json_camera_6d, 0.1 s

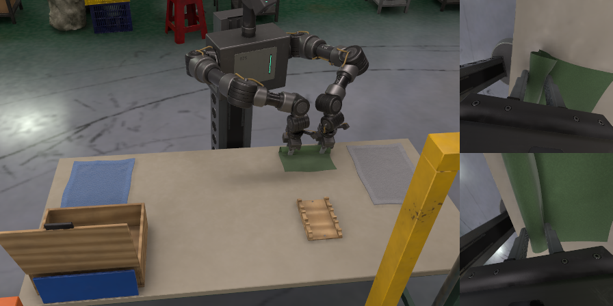R 268 -17 1975, -5 53 84, 9 84 -53, 31. L 412 -25 1988, -4 53 85, 9 85 -53, 31. Base. Camera 1259, 1 -78 -63
{"right": {"position": [0.268, -0.017, 1.975], "rotation": [0.994, -0.052, 0.093, 0.093, 0.845, -0.527], "gripper": 0.031}, "left": {"position": [0.412, -0.025, 1.988], "rotation": [0.995, -0.057, 0.086, 0.094, 0.845, -0.526], "gripper": 0.031}, "base": [0.000, 0.000, 0.000]}

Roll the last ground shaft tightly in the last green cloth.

{"right": {"position": [0.267, -0.023, 1.982], "rotation": [0.994, -0.052, 0.092, 0.093, 0.845, -0.527], "gripper": 0.021}, "left": {"position": [0.411, -0.030, 1.996], "rotation": [0.995, -0.059, 0.087, 0.095, 0.847, -0.523], "gripper": 0.021}, "base": [0.000, 0.000, 0.000]}
